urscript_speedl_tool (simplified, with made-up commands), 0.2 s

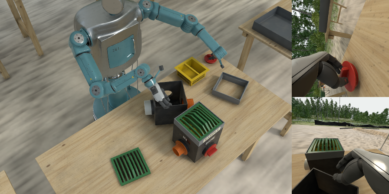R 89 1179 915, 57 82 6, 11 0 -99, 18, tips 15 30 125, 21 63 126, 4 63 125. L 427 1359 1452, -43 81 40, -68 0 -73, 23, tips 15 -28 125, 21 -66 125, 4 -67 126. Base. Camera 1397, -2 78 63, 100 3 0

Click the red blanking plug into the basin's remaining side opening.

right: speedl(in_tool([0.000, 0.000, 0.000, 0.00, 0.00, 0.00]), a=5)
right: rq_move(207)
right: set_thumb([0.000, 0.000, 0.000])
right: set_index([0.000, 0.000, 0.000])
right: set_middle([0.000, 0.000, 0.000])
left: speedl(in_tool([0.002, 0.000, 0.007, 0.00, 0.00, 0.00]), a=5)
left: rq_move(192)
left: set_thumb([0.000, 0.000, 0.000])
left: set_index([0.000, 0.000, 0.000])
left: set_middle([0.000, 0.000, 0.000])
set_base([0.000, 0.000, 0.00])
